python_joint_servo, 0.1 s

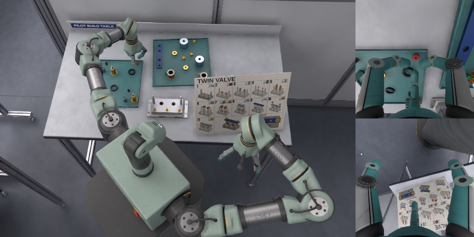R joints 104 37 -77 127 -111 124 140, 355 -140 290, 0 0 -100, 0 100 0, 142, tips 0 -82 147, 71 41 147, -71 41 147. L joints 89 77 -110 68 -106 83 -47, 403 647 43, 0 0 -100, 98 -22 -1, 21, tips 0 19 133, 16 -9 133, -16 -9 132. Torso joints 441. Base. Camera -85 -329 1436, 28 36 -89, 77 -64 -2
right.servo_j([1.819, 0.653, -1.347, 2.218, -1.938, 2.165, 2.436])
right.gripper.move(0.142)
right.move_thumb(0.000, -0.082, 0.147)
right.move_index(0.071, 0.041, 0.147)
right.move_middle(-0.071, 0.041, 0.147)
left.servo_j([1.549, 1.349, -1.926, 1.184, -1.848, 1.448, -0.823])
left.gripper.move(0.021)
left.move_thumb(0.000, 0.019, 0.133)
left.move_index(0.016, -0.009, 0.133)
left.move_middle(-0.016, -0.009, 0.132)
torso.move(0.441)
base.move(0.000, 0.000, 0.000)

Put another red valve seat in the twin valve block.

left.servo_j([1.513, 1.337, -1.920, 1.176, -1.827, 1.415, -0.706])
left.gripper.move(0.024)
left.move_thumb(0.000, 0.020, 0.133)
left.move_index(0.017, -0.010, 0.133)
left.move_middle(-0.017, -0.010, 0.132)
